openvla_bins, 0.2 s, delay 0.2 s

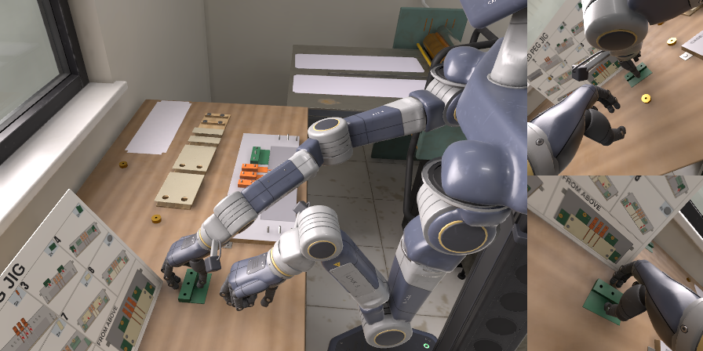R -171 242 913, -1 80 59, -99 -7 7, 39, tips 15 20 124, 24 74 126, 6 74 125, -10 40 66, -21 39 59. L -24 241 784, 0 80 59, 99 6 -8, 36, tips 15 -21 124, 24 -72 125, 6 -72 125, -10 -40 66, -21 -39 59. Base. Camera 1578, 1 -80 -60

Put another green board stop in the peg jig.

128 128 128 128 128 128 75 128 130 128 128 126 128 128 126 128 128 128 128 128 128 128 128 128 128 128 128 128 96 128 128 128 128 128 128 128 128 128 128 128 128 128 128 128 128 128 128
